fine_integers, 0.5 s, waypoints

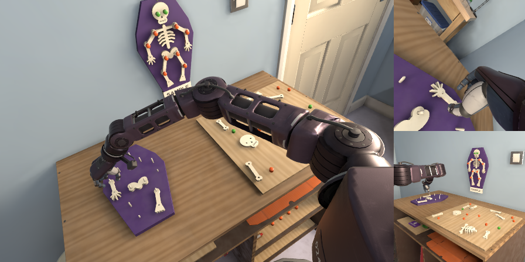R 655 -254 59, 10 -14 -99, 84 54 1, 21, tips 13 16 105, 13 63 106, 6 37 62, -8 33 55, -18 33 50. Base. Camera 261 117 640, 16 -70 -69, -99 -10 -13
65493,-25407,5950,14241,26211,-1071,2099,1255,1621,10452,1257,6259,10566,567,3701,6178,-794,3343,5543,-1819,3317,4952,0,0,0

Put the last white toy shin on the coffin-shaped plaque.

56789,-34001,9418,17578,24274,-154,2120,1268,1618,10454,1250,6253,10567,567,3705,6191,-795,3335,5542,-1798,3321,4888,12,12,1
